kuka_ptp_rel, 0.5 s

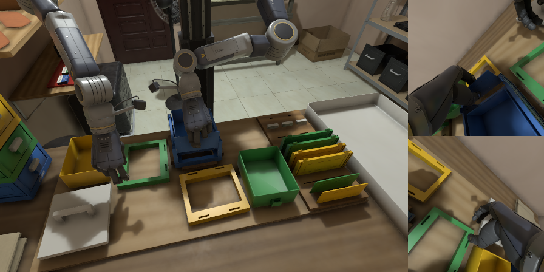R joints 52 88 -125 76 79 -33 37, 546 -330 106, -20 0 -98, 98 -1 -20, 34, tips 15 22 125, 24 71 125, 6 71 126, -10 40 66, -21 39 59. L joints -9 58 -85 70 16 -82 81, 502 -107 124, 9 12 -99, -100 5 -8, 0, tips 14 -39 124, 23 -52 125, 9 -51 125, -10 -43 55, -22 -41 51. Torso joints 703. Base. Camera 980 -164 627, -70 12 -70, 19 98 -2

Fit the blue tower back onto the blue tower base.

R: PTP_REL {A1 -0.02, A2 -0.05, A3 -0.07, A4 0.01, A5 -0.15, A6 0.07, A7 0.14}
R: GRIP(34.3)
L: PTP_REL {A1 -2.41, A2 1.56, A3 5.88, A4 -10.54, A5 14.03, A6 3.38, A7 -11.14}
L: SET_thumb({thumb_x -0.8, thumb_y 3.7, thumb_z 2.6})
L: SET_index({index_x 0.6, index_y -2.1, index_z 1.1})
L: SET_middle({middle_x 0.0, middle_y -2.0, middle_z 1.5})
